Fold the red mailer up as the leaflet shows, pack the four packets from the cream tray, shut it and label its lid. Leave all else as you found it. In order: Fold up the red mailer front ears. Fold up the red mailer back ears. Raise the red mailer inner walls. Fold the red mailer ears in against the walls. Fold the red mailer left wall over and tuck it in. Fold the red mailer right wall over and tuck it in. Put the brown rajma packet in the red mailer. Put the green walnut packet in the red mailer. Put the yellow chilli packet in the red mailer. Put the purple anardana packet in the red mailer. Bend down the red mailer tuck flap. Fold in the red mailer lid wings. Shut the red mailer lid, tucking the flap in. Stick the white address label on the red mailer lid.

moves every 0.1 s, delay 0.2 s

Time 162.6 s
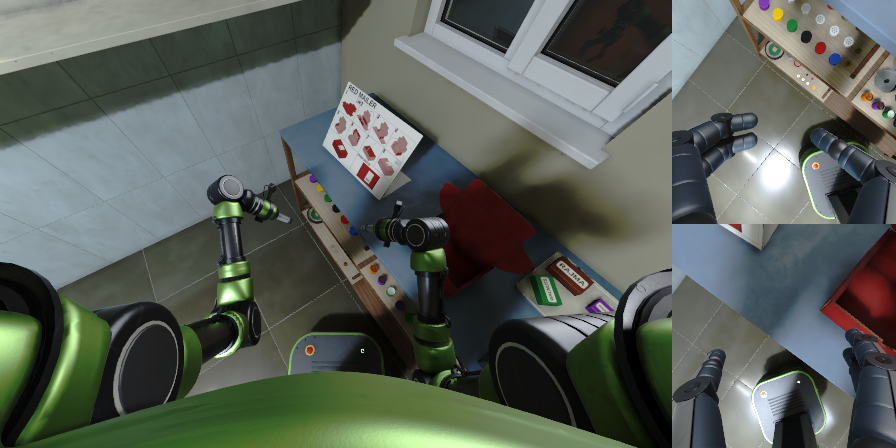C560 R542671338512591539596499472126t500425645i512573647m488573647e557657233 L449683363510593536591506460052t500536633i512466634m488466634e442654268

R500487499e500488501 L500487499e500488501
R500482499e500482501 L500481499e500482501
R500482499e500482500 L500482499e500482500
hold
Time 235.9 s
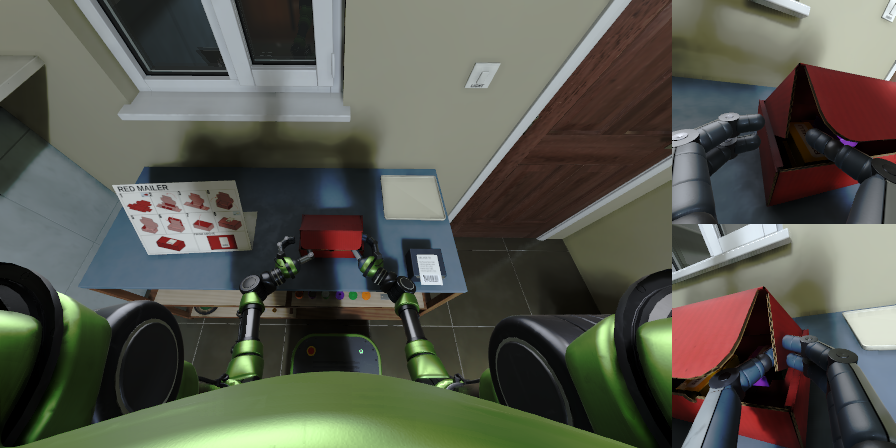C560 R526703351476505597596512524000t500492644i512506644m488508645e556656229 L468703348533514593594490468047t500532632i512471633m488467632e450655228

L471472502477508531500
L476462502482508536500
L482453502487509538500
L487449502490510540500
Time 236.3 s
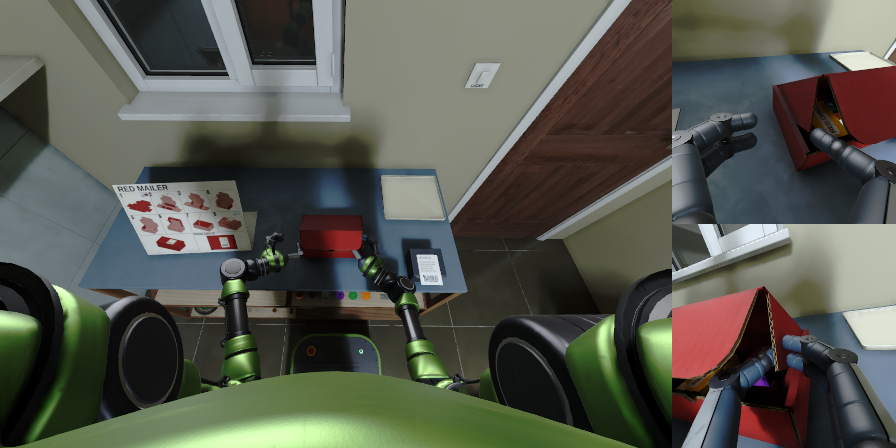C560 R526703351476505597596512524000t500492644i512506644m488508645e556656228 L459698348533547582592505460053t500535633i512466634m488466633e451655229

L499453501491512538500
L518463500490515536500
L540477498490517531500
L560491497489518526500
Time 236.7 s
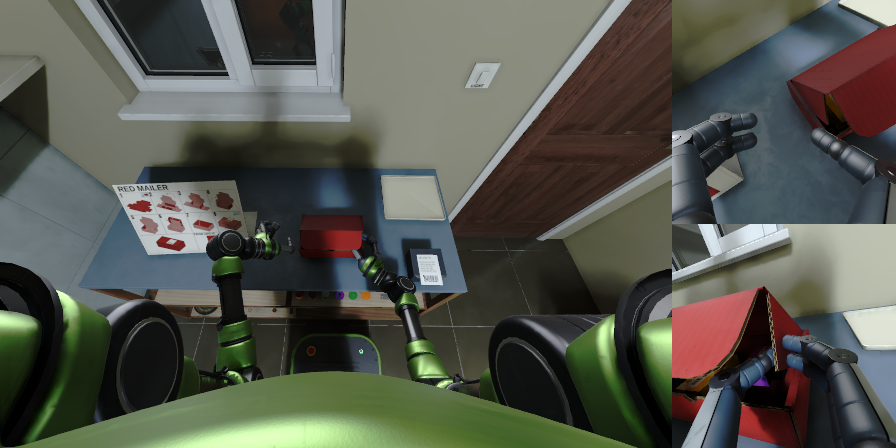C560 R526703351476505597596512524000t500492644i512506644m488508645e556656228 L454684348518567572578535448053t500536633i512466634m488466633e448656234

L572501495491518520500
L578507494494517516500
L576510494496516513500
L568511496497515510500
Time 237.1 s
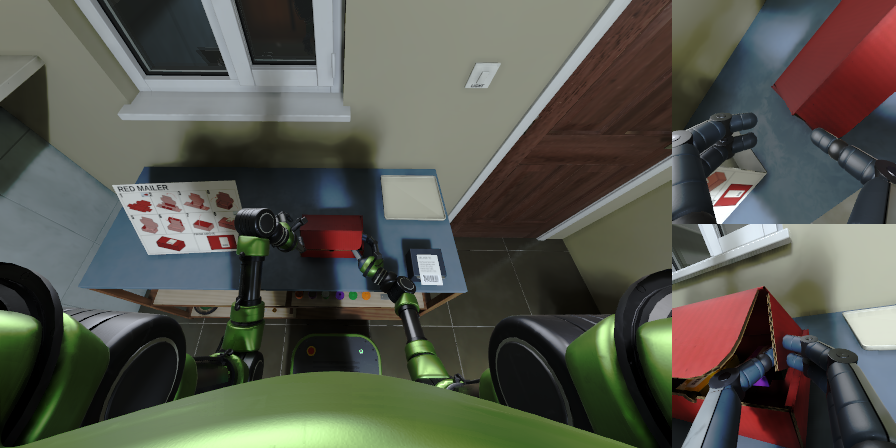C560 R526703351476505597596512524000t500492644i512506644m488508645e556656228 L470680347507578562553549431053t500535633i512466634m488466633e445657245

L552514500497512508500
L532519506495509506500
Rt500521488i500492498m500485493 L516519509495505505500
hold
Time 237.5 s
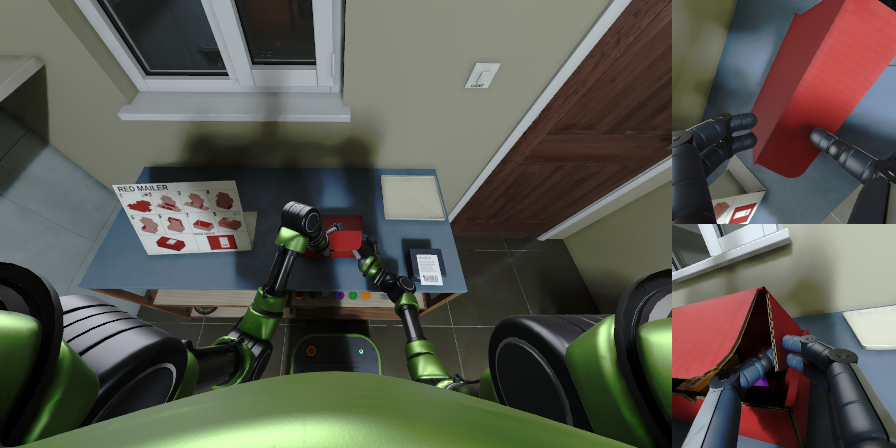C560 R526703351476505597596512524000t500492644i512506644m488508645e556656228 L491684346506582558534552422053t500535633i512466634m488466633e449657253

hold
hold
hold
hold
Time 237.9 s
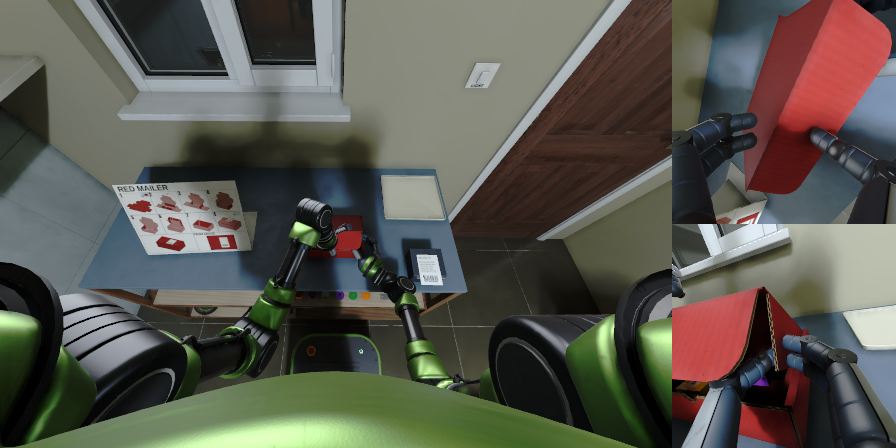C560 R526704350476505597596512524000t500493644i512506644m488509645e556656228 L495688348505584554529550418053t500535633i512466634m488466633e451656258

R499499499498499500500t500511495i500496499m500492497
R499499499497499500500t500501500i500499500m500499500
R499499499498500500500t500499500i500501500m500501500
R499500498501500500500t500498500i500503500m500503500
R500499488t500497499i500504500m500504500
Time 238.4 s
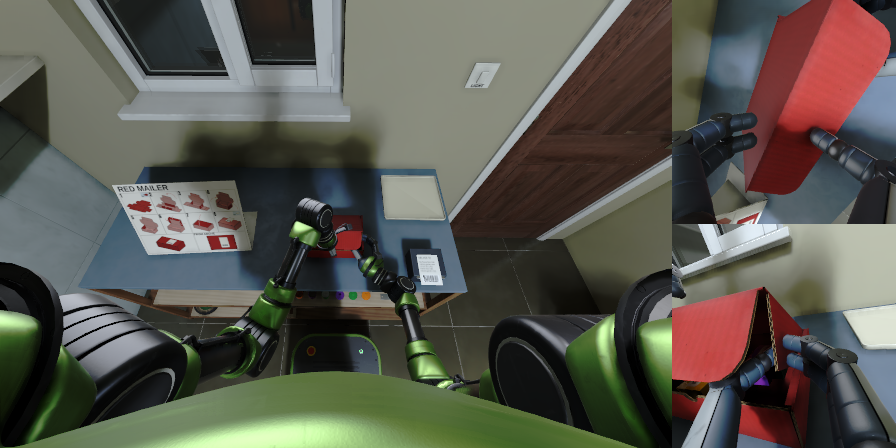C560 R526704350475506597596512524000t500492645i512507645m488509645e556656228 L496688348505584554528550418053t500535633i512466634m488466633e451656258

R502498477501499500500t500490500i500509501m500509500
R508496471495498497500t500482500i500520501m500519500 Lt500501500
R514494473489497493500i500517501
R522491482480494488500i500511501m500509501
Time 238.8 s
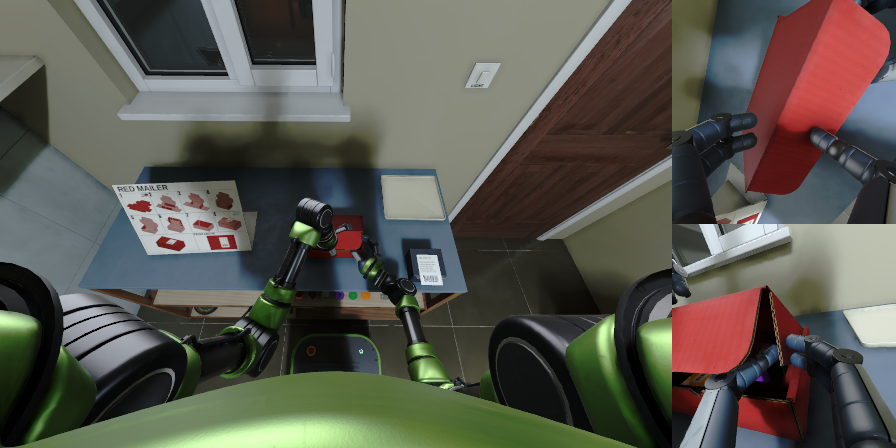C560 R526703348475506597596512524009t500487645i512512645m488515646e556655225 L496688348505584554528550418053t500535633i512466634m488466633e451656258

R529491494473493484500i500503501m500501501
R533495507468494483500
R535501520464497485500t500499501
R531506535462503492500
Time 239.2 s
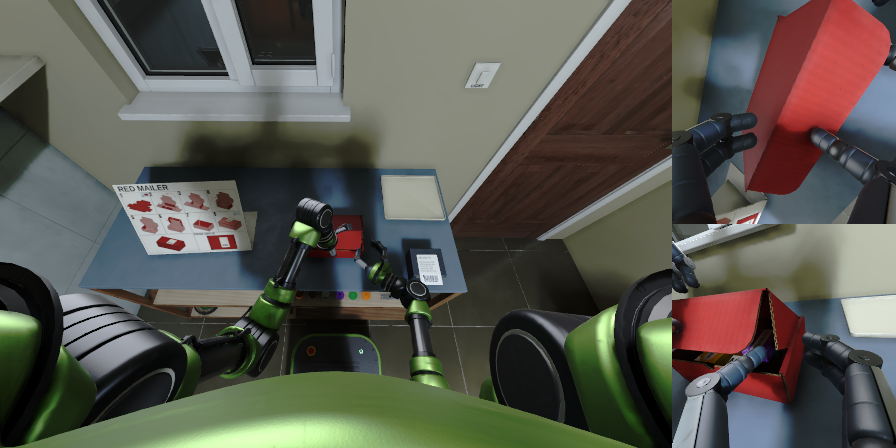C560 R531701342471524592596507528039t500472645i512528647m488529647e552653218 L496688348505584554528550418053t500536633i512466634m488466633e451656258

R526509549461508498500 Lt500500501
R522508557461512503500
R519505561461513506500 Lt500499501
R513504561462514507500
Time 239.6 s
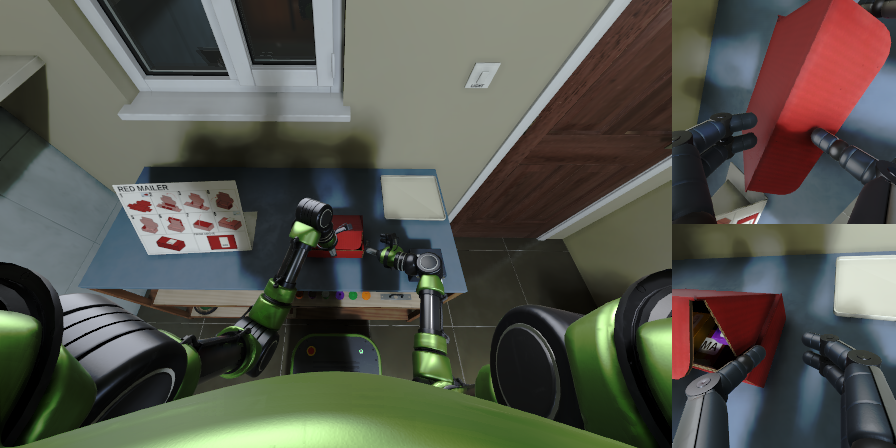C560 R541704350474561575596508526040t500471646i512528647m488528647e553656230 L496688348505584554528550418053t500536633i512466634m488466633e451656258

R506505561462514508500 Lt500499500
R493510560462514508500
R479515557465513507500
R465518542473510505500
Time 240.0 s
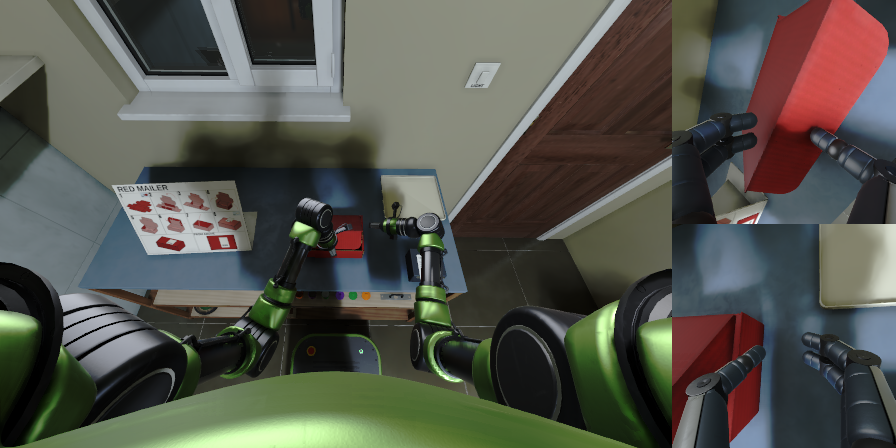C560 R546707369477585548597523506040t500471646i512528647m488528647e559656259 L496688348505584554528550418053t500536633i512466634m488466633e451656258

R458519524483506503500
R463517505 Lt500500499
R474513493
R485507490500501500500
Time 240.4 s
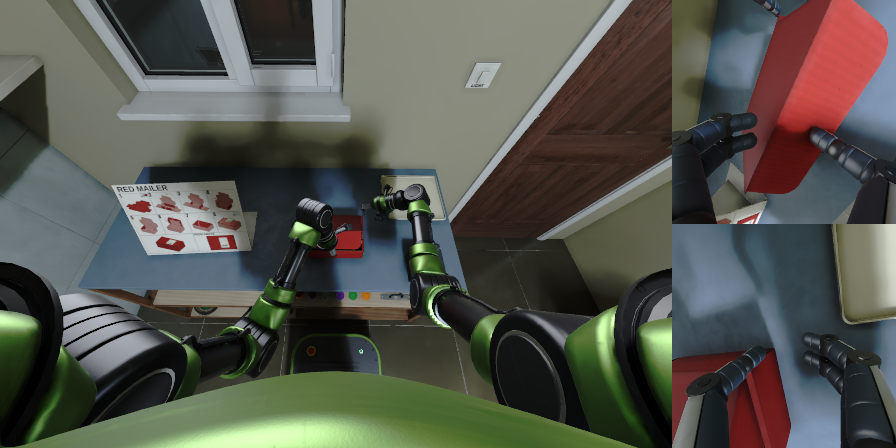C560 R538713383475595521595528486040t500471646i512528647m488528647e560647284 L496689348505584554528550418053t500535633i512466634m488466633e451656257

hold
hold
hold
hold
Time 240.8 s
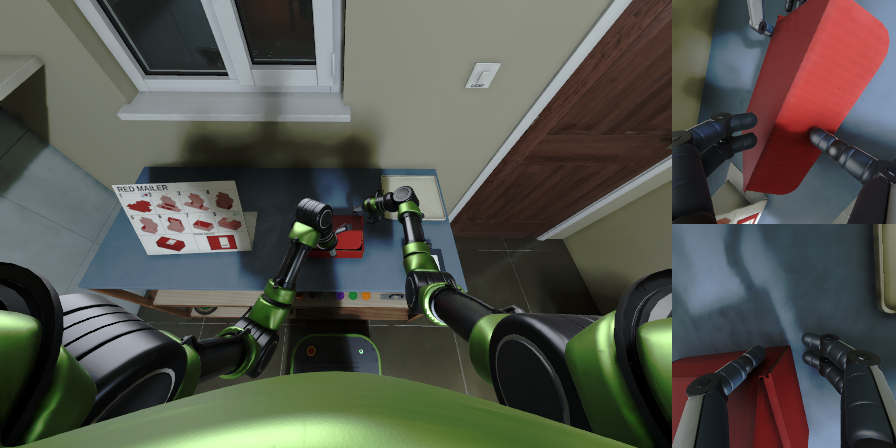C560 R531716382475595519595528484040t500471646i512528647m488528647e558647284 L496688348505584554528550418052t500535632i512466634m488466633e451656257

Lt500501501
hold
R500500498t500500499
hold
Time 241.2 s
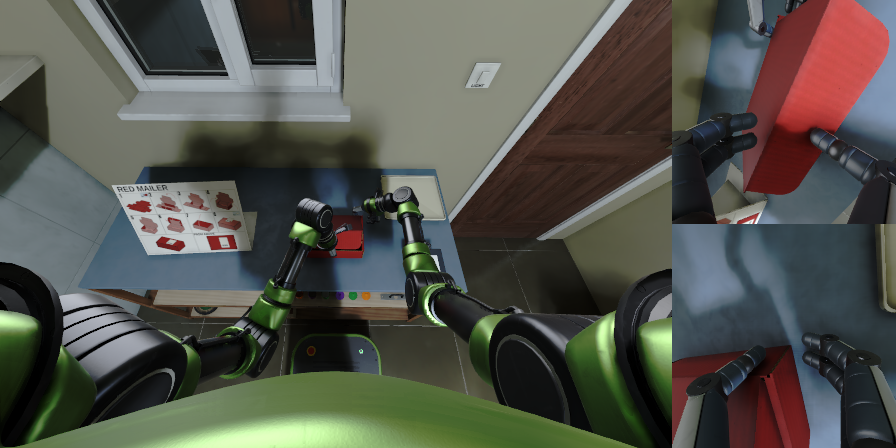C560 R531716381475595519595528484039t500471646i512528647m488528647e558648284 L496688348505584554528550418053t500535632i512466634m488466633e451656257

hold
R500499498
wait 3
L500508501504502503500
Rt500500501 L500516503507503505500
L499522506504503505500
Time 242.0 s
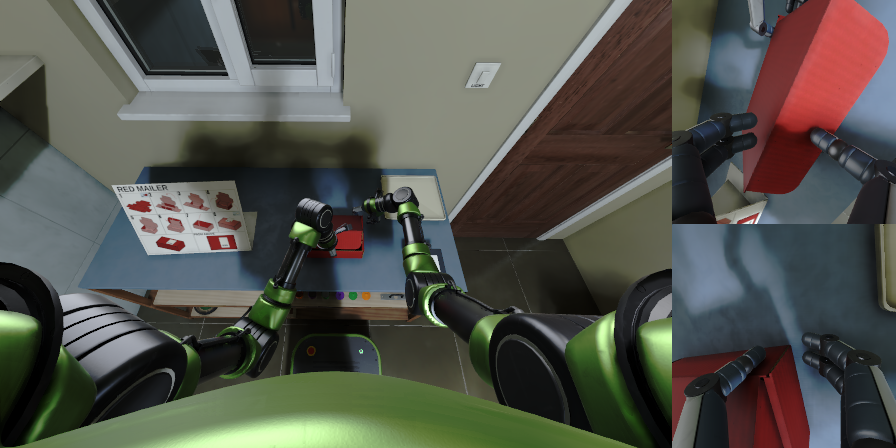C560 R531717381475595519595528484039t500471645i512528647m488528647e558648284 L496688348505584554528550418053t500536633i512466634m488466633e451656257

L499524507499502504500
L499524507494501502500
L499524505490500501500
L499524500488500501500m500500501
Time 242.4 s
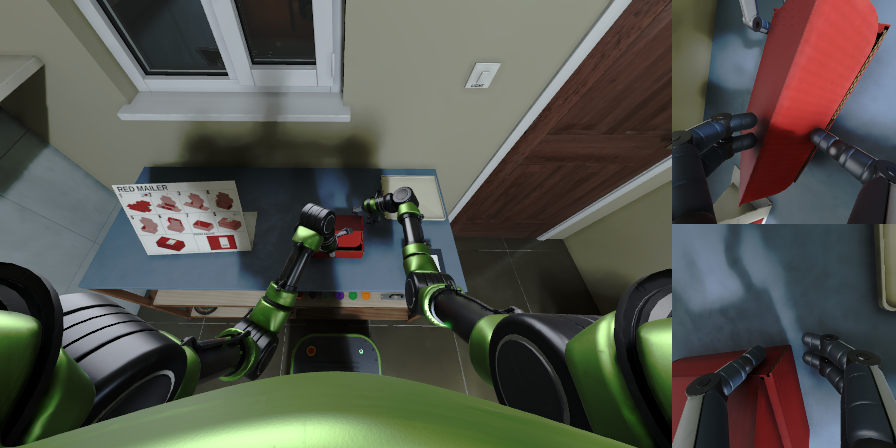C560 R531716381475595519595528484040t500471646i512528647m488528647e558648284 L496694350503582557524554420053t500536633i512466634m488465633e451656257

L500523496488500500500m500501501
L500517495
L500510496495500500500t500498499
Lt500497499m500504500
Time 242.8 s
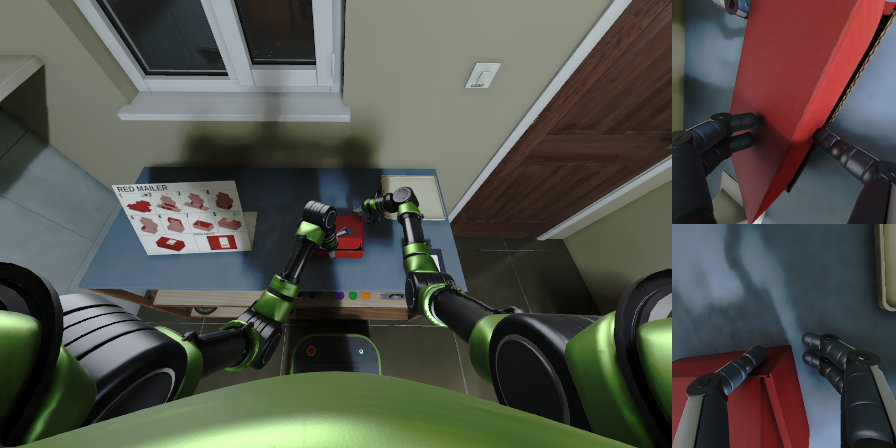C560 R531716381475595519595528484040t500471646i512528647m488528647e558648284 L495702350501588547523545414056t500538633i512466634m488463634e453655262

hold
Rt500501499 Lt500497500m500505501
hold
R502498499t500505500i500495500m500495500 L500501497m500505501
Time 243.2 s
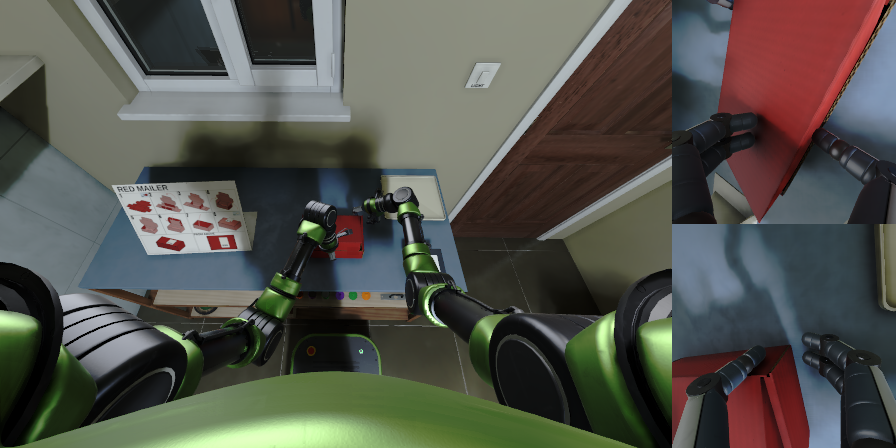C560 R531716381475595519595528484040t500471646i512528647m488528647e558648284 L495704349501590543522542412055t500537633i512466634m488463634e454655263

R513492503t500504499i500497499m500497499 L499504488499500499500t500497499m500505500
R528485505501499499500t500511497i500491498m500491498 L499509478498500499500m500506500
R542480496503494494500t500519494i500485496m500485496 L498514474497500500500
R551478480507487488500t500518494i500485496m500485496 L499518476t500501500
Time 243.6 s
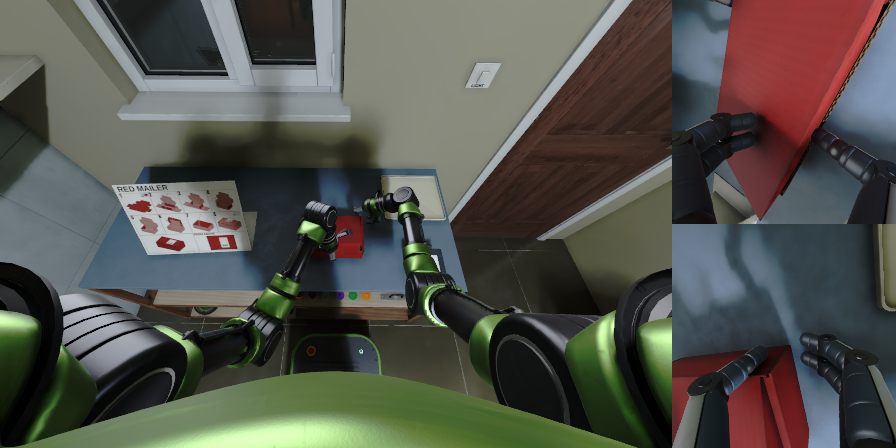C560 R532716381475595519595528484034t500474645i512525647m488525647e558648284 L496704349501590543522542412054t500536633i512466634m488463635e454655262

R555479462510480482500t500494503i500504502m500504502 L499520483m500506498
R556481449512475478500 L499521490
R557482442513472475500i500510503m500510503 L499515495
R557483440514471474500 L499507498499499499500m500502499
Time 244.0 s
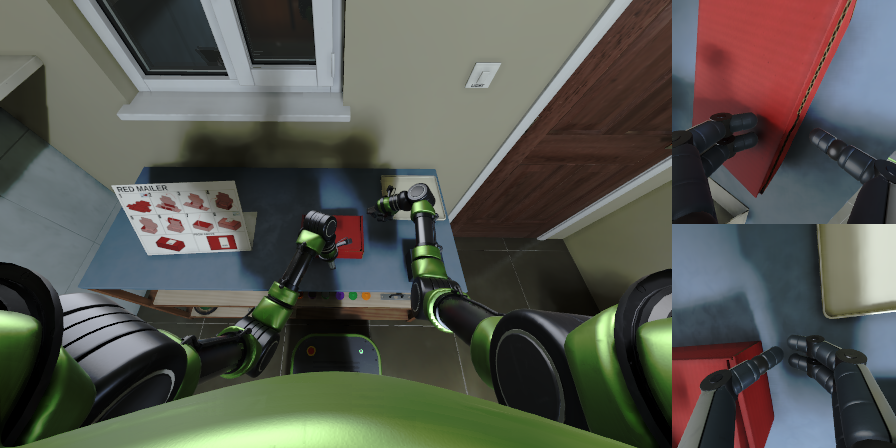C560 R546710377482596522598519496006t500489641i512513644m488513644e561650279 L495709342501591541522540411051t500535632i512466634m488467634e451656257

R557483439515471473500 L499488501499497499500m500501500
R557482438516472473500 L498473506498493498500
R558482438517473474500 L496467516495484496500m500498501
R559482438520475475500 L493471526492474493500m500497501
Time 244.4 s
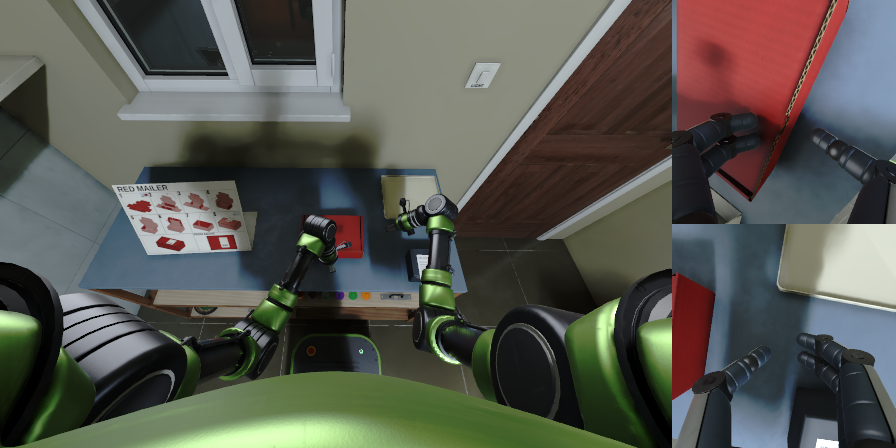C560 R565705360500594535596491527028t500477646i512522647m488522647e560655261 L495712341501591540523539411051t500535632i512466634m488469633e451656257

R559482439523476476500 L491476533490466491500
R559482440527478477500 L490480537489463491500m500498500
R557483442531480479500 L490481538489462491500
R551486443533482480500 L489482538489461491500
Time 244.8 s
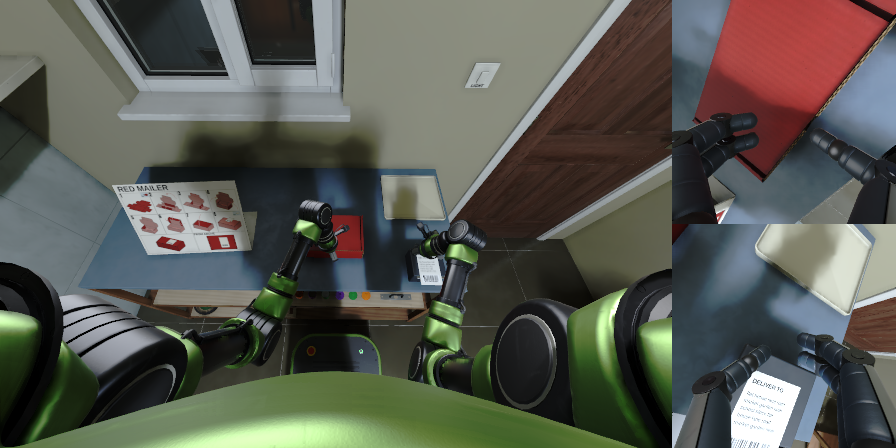C560 R584699341511582556579459546029t500477646i512522647m488522647e555657241 L493703348498594534546531417052t500535632i512466634m488467634e453655265

R538493443534483479500 L489482538489461490500
R523502443533484477500 L489482538489461490500
R503514444531486474500 L489482538489461490500
R486524447528487472500 L489482538489462490500
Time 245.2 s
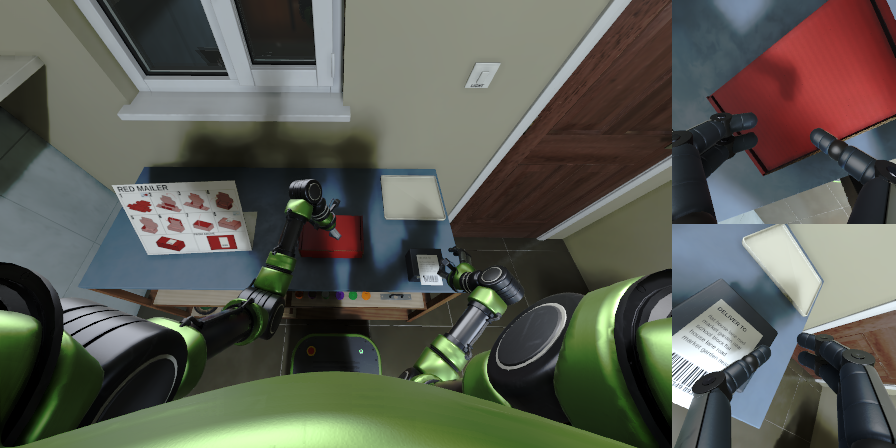C560 R600694324511556582557429541029t500477646i512522647m488523647e539655229 L490698360496598520579516440052t500535632i512466634m488466634e454651277

R471531450525489471500 L490483535490464491500
R463534454521491472500 L491485530491468492500
R461534459518493474500 L494490520494478494500
R464530465515494477500 L496494511
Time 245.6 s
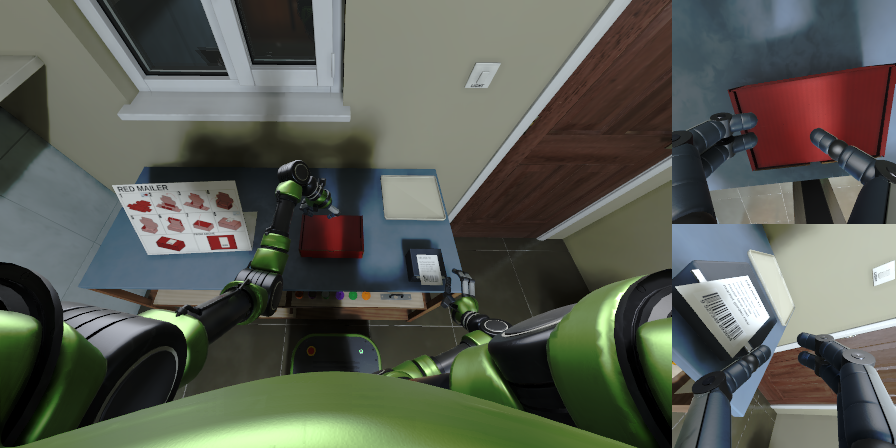C560 R599699308507524597529407521029t500477646i512522647m488523647e520649232 L487692372500600507597501477052t500535632i512466634m488466634e454647288

R475521477510496484500 L499497504
R486511487
hold
hold
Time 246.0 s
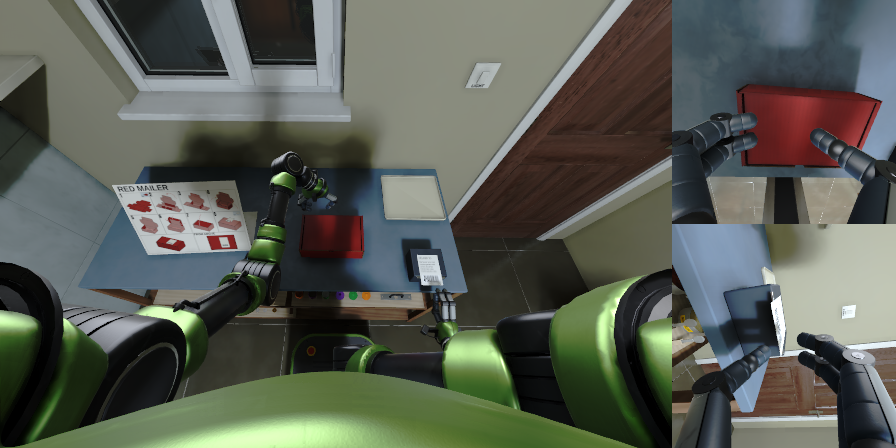C560 R588708296504505600504400505029t500477646i512522647m488523647e512646245 L486690377505600502600495496052t500535632i512466634m488466634e453645292

hold
hold
R500500510t500504500i500495500m500495500
R500501521t500505500
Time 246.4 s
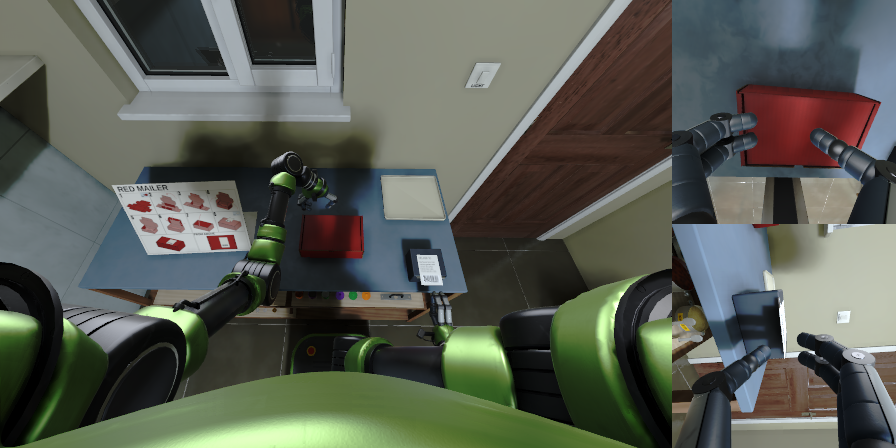C560 R586709295503503600500400503029t500477646i512522647m488523647e511646248 L486690377505600502600495496052t500535632i512466634m488466634e453645292

R500501529t500505500i500494500m500495500
R500500529t500505500i500494500m500495500
R500500521t500505500i500494500m500495500
R500499512t500505500i500494500m500495500
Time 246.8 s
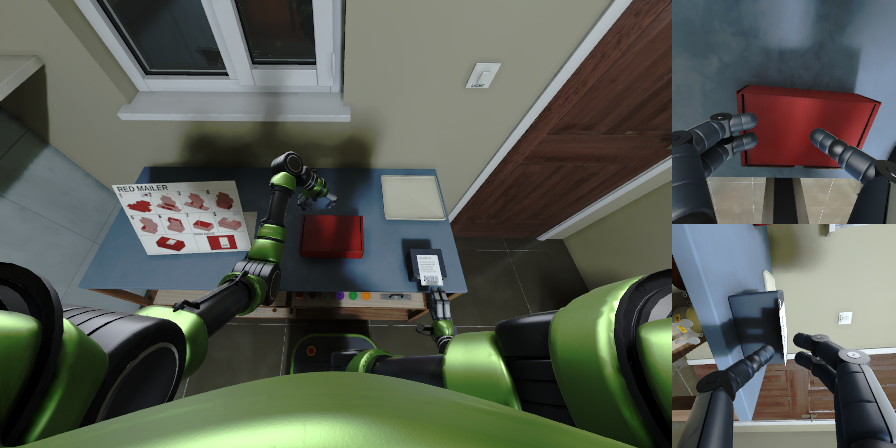C560 R586710300503504600500400504020t500481646i512518647m488518647e511646240 L486690377505600502600495496052t500535632i512466634m488466634e453645291

Rt500505500i500494500m500494500
Rt500505500i500494500m500494500
Rt500505500i500494500m500494500
Rt500505500i500495500m500494500
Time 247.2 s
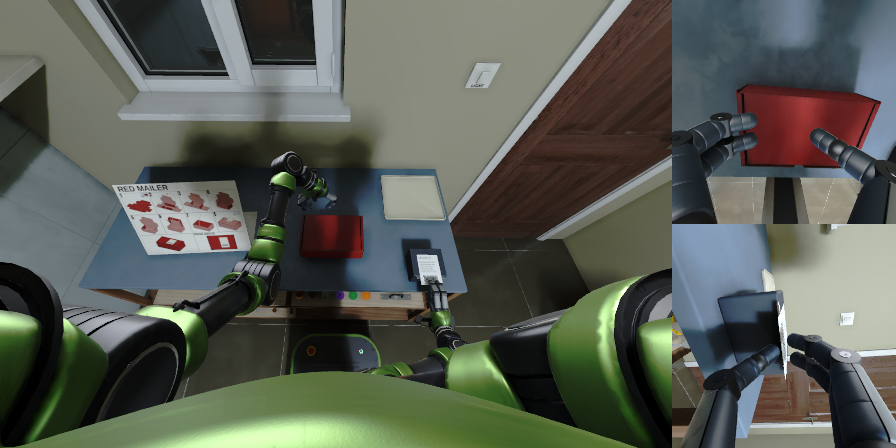C560 R586710306503504600500400504008t500487646i512511647m488512647e513646232 L486690377505600502600495496052t500535632i512466634m488466634e453645292

Rt500501499i500498499m500498499
Rt500505497i500495497m500496497
Rt500510495i500492496m500493496
Rt500513494i500490496m500491497
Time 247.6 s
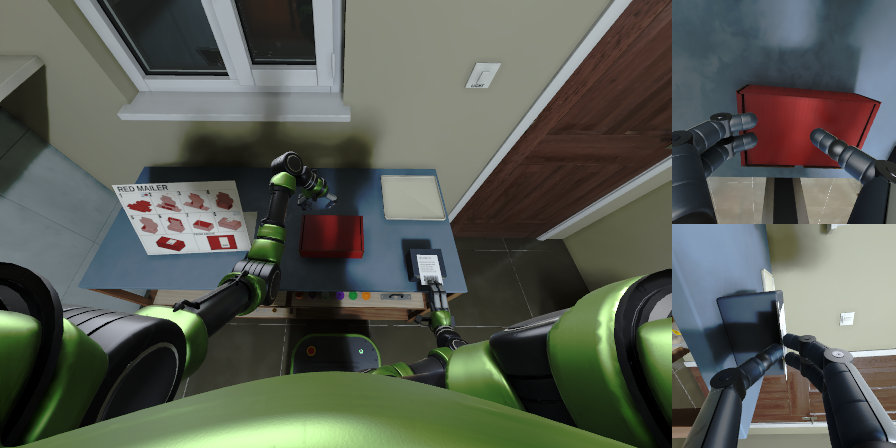C560 R587710306503504600500400504000t500491646i512507647m488507647e513646232 L486690377505600502600495496052t500535632i512466634m488466634e453645292

Rm500492497
hold
Rm500492496
hold
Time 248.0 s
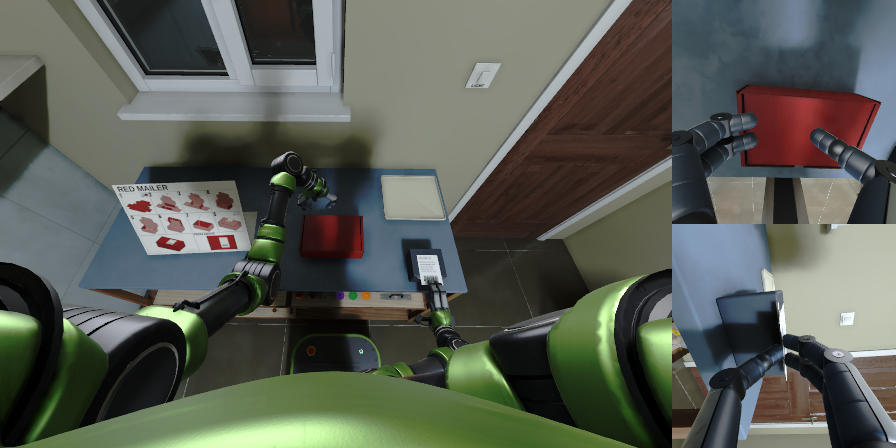C560 R587710306503504600500400504000t500493645i512506647m488506646e513646231 L486690377505600502600495496052t500535632i512466634m488466634e453645292

R500498498 Lt500496497i500504497m500504497
R500490498 L501499499t500495497i500505497m500505497
R498481498500498500500 L502499498
R493478497502492502500 Lt500497499i500504499m500503499
R485480495505484505500 Lt500495500i500505500m500505500
R478487494507475508500 Lt500499500i500501500m500501500
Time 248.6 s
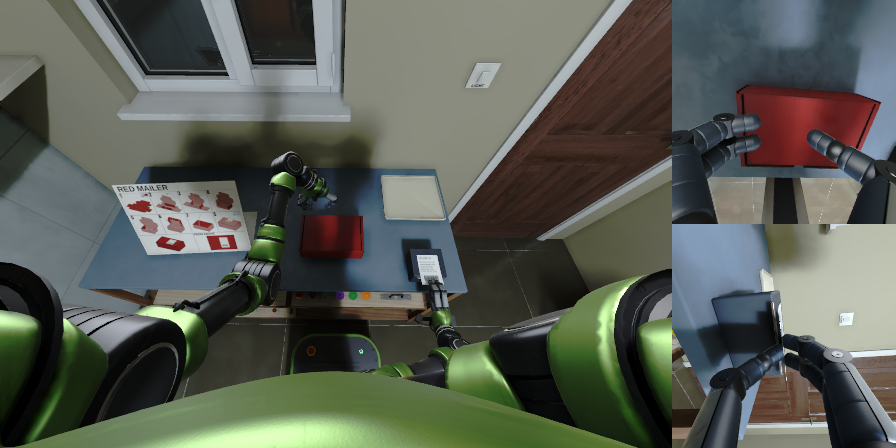C560 R587708306503504600500400504000t500493645i512505647m488506646e512646231 L486690377505600502600495496045t500531630i512469631m488470631e453645291

R471492494509468510500 Lt500493497i500505498m500505498
R467494497509463511500 Lt500498499i500502499m500502499
R464493502507461511500 Lt500494498i500505499m500505499
R462488517500461507500 Lt500500501i500500501m500501501
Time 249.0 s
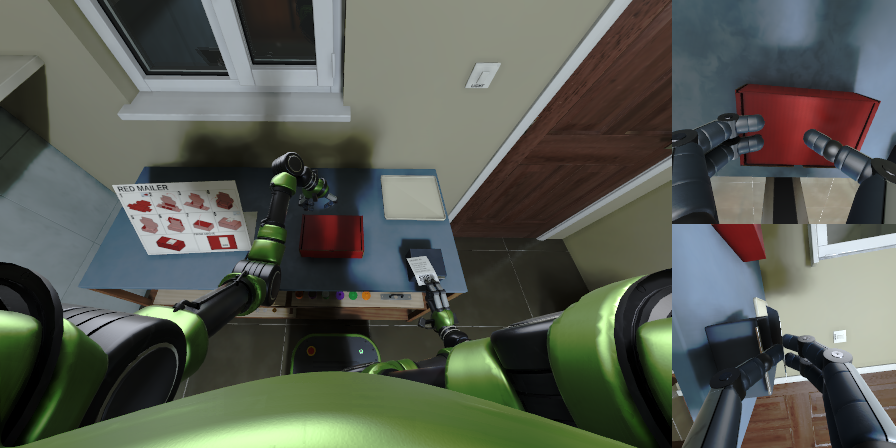C560 R581703306485499599505400500000t500493644i512505647m488506646e516648236 L487690377505600502600495496038t500528629i512473631m488473631e453645292

R460481534492464502500 Lt500496499i500503499m500503499
R462476552484472495500 Lt500503502i500499501m500499501
R463472563479482489500
R459473566478493485500
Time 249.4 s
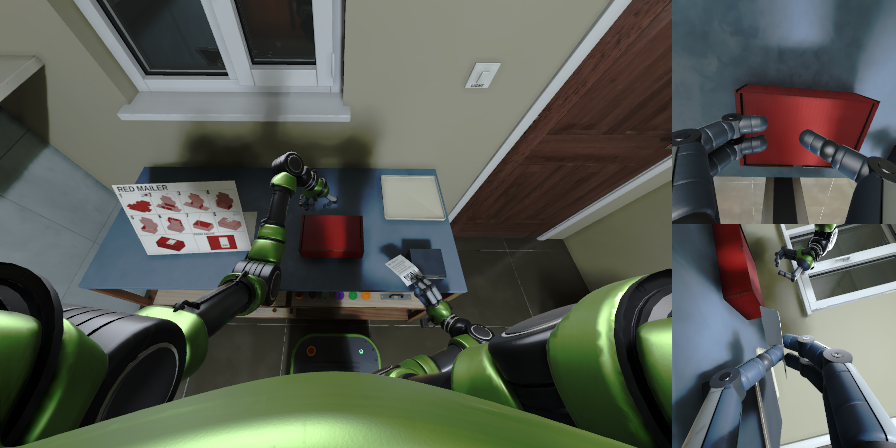C560 R569700308448491585516401499000t500493644i512505647m488506646e529652231 L487690377505600502600495496030t500523628i512476630m488477630e453645291

R453475564480502484500
R444480555484511485500
R438484544489518486500
R434490532494522488500
